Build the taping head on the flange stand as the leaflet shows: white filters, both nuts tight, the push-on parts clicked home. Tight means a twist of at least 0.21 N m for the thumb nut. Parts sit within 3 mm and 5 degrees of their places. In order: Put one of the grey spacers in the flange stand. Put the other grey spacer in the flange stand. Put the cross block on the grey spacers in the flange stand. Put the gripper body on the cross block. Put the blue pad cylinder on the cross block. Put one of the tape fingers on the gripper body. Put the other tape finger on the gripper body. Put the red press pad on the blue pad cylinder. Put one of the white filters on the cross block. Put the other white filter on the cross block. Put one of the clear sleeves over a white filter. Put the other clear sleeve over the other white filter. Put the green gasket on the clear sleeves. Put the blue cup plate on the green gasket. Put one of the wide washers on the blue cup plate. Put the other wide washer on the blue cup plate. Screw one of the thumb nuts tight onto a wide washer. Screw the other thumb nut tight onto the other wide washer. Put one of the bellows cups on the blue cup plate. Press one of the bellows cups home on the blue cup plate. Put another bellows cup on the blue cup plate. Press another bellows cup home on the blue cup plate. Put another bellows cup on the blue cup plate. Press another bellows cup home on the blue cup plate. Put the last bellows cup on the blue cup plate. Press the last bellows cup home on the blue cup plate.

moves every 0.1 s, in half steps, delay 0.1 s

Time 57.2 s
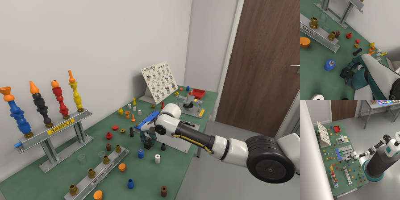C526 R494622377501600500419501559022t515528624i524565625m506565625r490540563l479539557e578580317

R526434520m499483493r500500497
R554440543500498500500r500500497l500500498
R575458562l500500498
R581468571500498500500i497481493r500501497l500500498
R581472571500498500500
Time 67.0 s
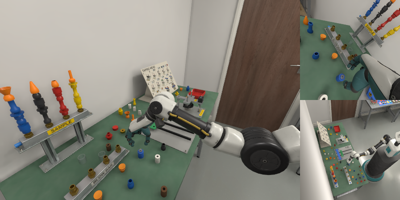C526 R484608361501600500400501503043t515518624i523575625m506576626r490540566l478539559e571572318

hold
hold
R501496498
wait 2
R502520497
R503542495
R506554494
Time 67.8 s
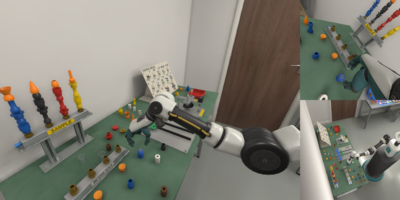C526 R484611361501600500400501503043t515518624i523575625m506576626r490540566l478539559e572573317

R502546497
R502538497
R501528498
R501514498
hold
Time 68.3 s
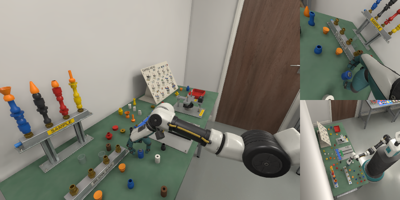C526 R484621361501600500400501503043t515518624i523575625m506576626r490540566l478539559e573575317

hold
hold
Rt500504501i500495500m500494500
hold
Rt500505500i500495500m500494500
Rt500506500i500495500m500494500
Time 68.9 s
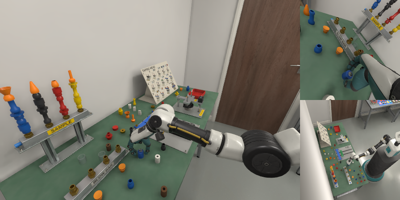C526 R484622361501600500400501503034t515522625i523571625m506570626r490540566l478539559e573575317

Rt500506500i500495500m500494500
Rt500505500i500495500m500494500
Rt500506500i500495500m500494500
Rt500501499i500495500m500499499
Ri500494500
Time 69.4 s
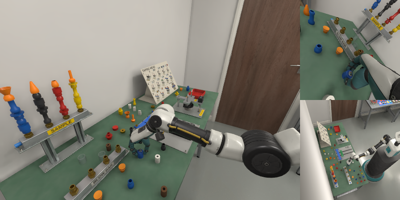C526 R484621361501600500400501503023t515526625i524564626m506565626r490540566l478539559e573575317

R502498497t501510498i500496499m500494498
Rt502525493i499492497m499487496r500500498l501501498
Rt503530490i498490495m499486494r500500497
R503480499i498489496m499486494l501501497
R507452504r500500497
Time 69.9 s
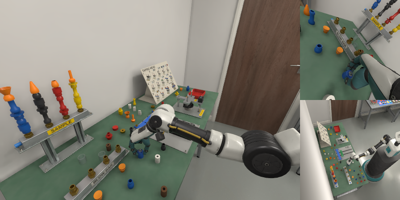C526 R484621361501600500400501503020t515528624i524562625m505564626r490540563l479540557e573575317

R525434517t502526491r500500497l500500498
R552438537500502500500i498488496r500500497l500500498
R573452554500504500500t502528490i498487496m500485494r500500497l500500498
R582460562500504500500t503531488i498486495m500483493l500501498
R584466563t503534486i497484494m500482492r500501497l500501498
